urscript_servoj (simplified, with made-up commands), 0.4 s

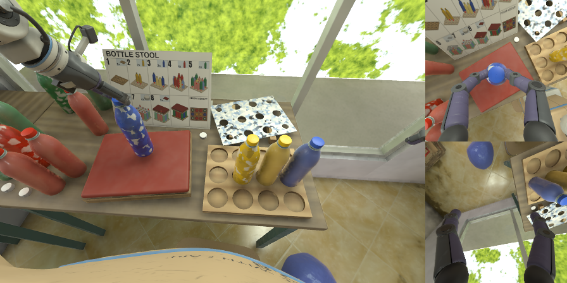R joints 159 54 -135 119 -84 29 70, 332 -403 1127, 14 -5 -99, 29 96 0, 126, tips 0 -74 146, 0 74 147. L joints 140 56 -115 132 -70 6 -120, 397 295 1106, 46 -12 -88, -28 -96 -1, 24, tips 0 21 146, 0 -19 146. Torso joints 528. Base. Head 9 53. Camera 92 12 1389, 59 9 -80, 16 -99 0
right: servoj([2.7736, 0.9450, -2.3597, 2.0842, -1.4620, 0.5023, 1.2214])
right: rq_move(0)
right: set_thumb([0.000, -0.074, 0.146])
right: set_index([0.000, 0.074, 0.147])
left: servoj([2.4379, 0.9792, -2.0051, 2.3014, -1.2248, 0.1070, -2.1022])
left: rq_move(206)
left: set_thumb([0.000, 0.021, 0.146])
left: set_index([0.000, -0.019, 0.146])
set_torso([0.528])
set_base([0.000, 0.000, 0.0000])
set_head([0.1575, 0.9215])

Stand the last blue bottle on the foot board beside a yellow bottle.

right: servoj([2.7757, 0.9453, -2.3594, 2.0831, -1.4635, 0.5044, 1.2196])
left: servoj([2.3735, 0.7655, -1.9438, 2.2963, -1.0496, 0.1295, -2.1386])
left: rq_move(236)
left: set_thumb([0.000, 0.007, 0.141])
left: set_index([0.000, 0.002, 0.138])
set_base([0.000, 0.000, -0.0004])
